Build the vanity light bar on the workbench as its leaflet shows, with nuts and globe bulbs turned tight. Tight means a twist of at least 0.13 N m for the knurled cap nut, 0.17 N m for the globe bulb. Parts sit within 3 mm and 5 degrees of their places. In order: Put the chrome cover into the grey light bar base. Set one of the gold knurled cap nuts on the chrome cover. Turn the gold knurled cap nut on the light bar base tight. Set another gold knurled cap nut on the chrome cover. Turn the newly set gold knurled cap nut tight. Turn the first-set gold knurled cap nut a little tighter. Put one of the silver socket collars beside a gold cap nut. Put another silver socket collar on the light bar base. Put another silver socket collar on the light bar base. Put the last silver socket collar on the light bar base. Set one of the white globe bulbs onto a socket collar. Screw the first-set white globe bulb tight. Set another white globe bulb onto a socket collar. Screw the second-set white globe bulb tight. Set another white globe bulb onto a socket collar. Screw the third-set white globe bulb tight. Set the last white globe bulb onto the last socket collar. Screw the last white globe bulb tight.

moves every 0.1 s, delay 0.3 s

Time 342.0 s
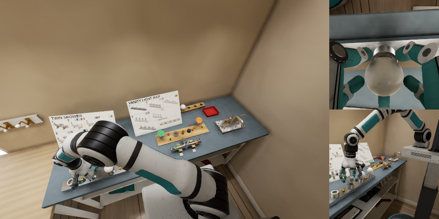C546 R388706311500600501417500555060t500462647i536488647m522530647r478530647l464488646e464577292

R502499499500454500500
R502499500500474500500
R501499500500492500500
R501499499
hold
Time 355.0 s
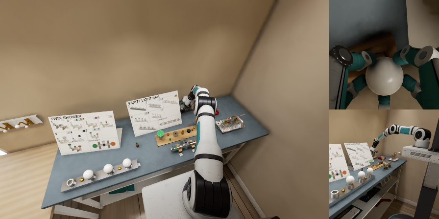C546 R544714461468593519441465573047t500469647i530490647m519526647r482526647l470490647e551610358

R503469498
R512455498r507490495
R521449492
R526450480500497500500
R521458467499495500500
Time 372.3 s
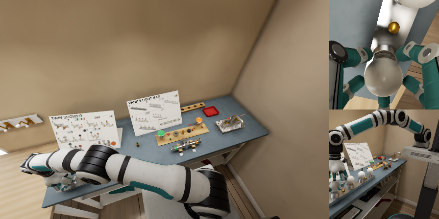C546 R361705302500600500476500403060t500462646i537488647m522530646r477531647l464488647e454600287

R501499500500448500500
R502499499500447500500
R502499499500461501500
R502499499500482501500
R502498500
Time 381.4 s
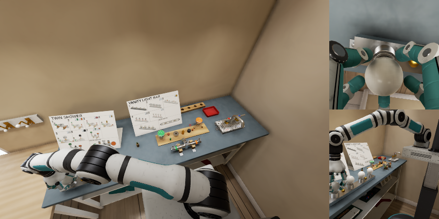C546 R361705302500600499590500456060t500462646i536488647m523531646r478530647l464488647e453601287

R502498499500503500500t500504500i495502500m497496500r503496500l505502500
R502499499500509500500
R502499499500517500500i495501500m497496500r503496500l505501500
R502499499500531500500t500504500i496501500m497496500r503496500l504501500
R502498500500544500500i499500500l501500500
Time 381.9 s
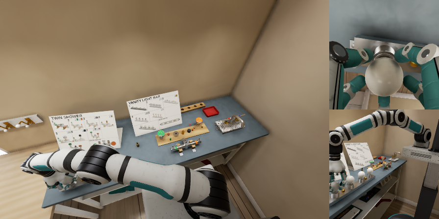C546 R361705302500600499588500453055t500464646i533489647m521529646r479528647l467490647e453601287

R502499500500550500500t500501501m500501500
R502499499500551500500t500502499i493503498m497496498r503495498l507502498
R502499499500550500500t500507497i487505495m493490495r507490495l513504495
R501498499500550499500t500511495i484506492m490487493r509486492l517505492
R501498499500551499500t500510496i485506493m491488494r508487493
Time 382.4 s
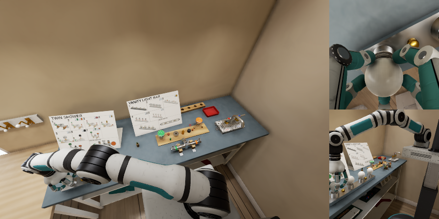C546 R361706302500600499535499406048t500467647i531489647m519526647r482526647l469490647e453601287

R502498500500551500500
R502497500500551500500
R502497499500551500500
R502497499500551500500i485505494l515504494
R502497499500551500500
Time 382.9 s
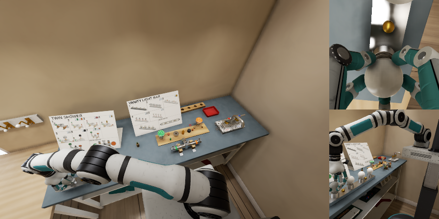C546 R361706302500600499444499417045t500468646i529490646m518525646r483524646l471491646e454601287

R502497499500551500500
R502497499500552500500
R502497499500553500500
R502497499499553500500
R502497499499553500500
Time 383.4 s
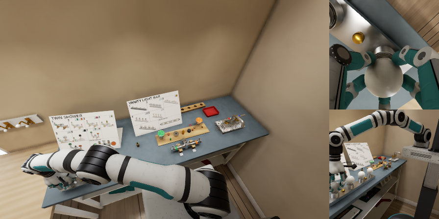C546 R361706302500600500400500499045t500468646i529490646m518524646r483524646l471491646e454601287

R502497499500553499500
R502497499500554499500
R502497499500554500500i485504493r506487494
R502497499500553500500
R502497499500553500500
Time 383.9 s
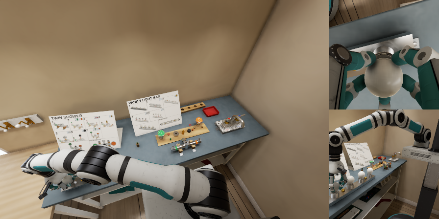C546 R361706302501600500446500584045t500468646i529490647m518524646r483524646l471491646e453602287

R502497499500553500500
R502497499500553500500
R502497499500554500500
R502497499500554500500
R502497498500553500500m492489495r506487494l516504493
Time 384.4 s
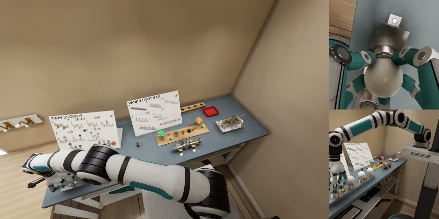C546 R361706302501600500542500591045t500468646i529490646m518524646r483524646l471491646e453602287

R502497499500553500500
R502497499500543500500
R501497499500522501500
hold
R501497499500501500500
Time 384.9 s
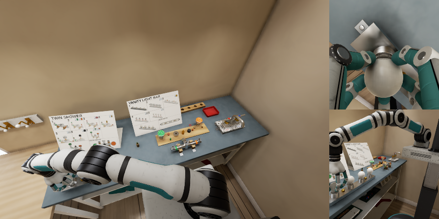C546 R361707302500600499599500515045t500468646i529490646m518524646r483524646l471490646e453602287

hold
hold
R501497499500499501500t500506498i491502497m496494498r504492497l509503497
R501497499500498501500t500501500i499500500m500499500r500499500l501500500
R501497499500497500500t500499500i501500500m501500500r500501500l499500500
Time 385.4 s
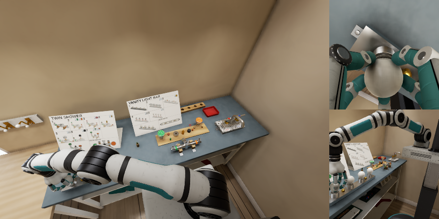C546 R361707302500600499600500503045t500468646i529490646m518524646r483524646l471490646e453602287

R502497499500495500500
R502498499500490500500t500499499i500499499m500500499r500500499l499500499
R502498499500482500500i500499499m500500499r499500499
R502499499500468501500t500496500i503498499m502502499r497503499l496499500
R502499499500455501500m503502500
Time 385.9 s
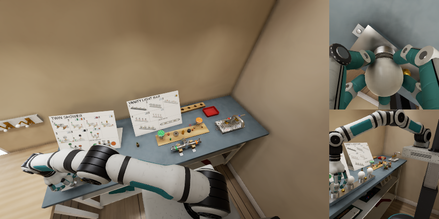C546 R361706302500600499600500509049t500467646i532490647m519526647r482526647l469490647e453602287

R502499500500449500500t500498500i503499500r498503500l497499500
R502499500500448500500m502502501r498503501l498499500
R502499500500448501500t500499501i502500501r499502501l498499500
R502499499500448501500m501502500
R502498499501448500500
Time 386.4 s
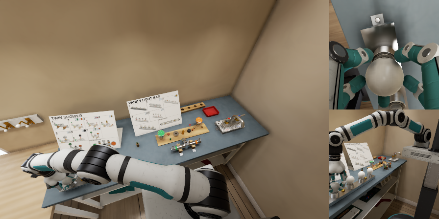C546 R361706302500600499568500573056t500463646i535488646m521529646r479529646l466489646e453602287

R502499499501448500500m500501500
R501499499500448500500
R502499499500448500500
R502498499500448500500
R502498499500448501500
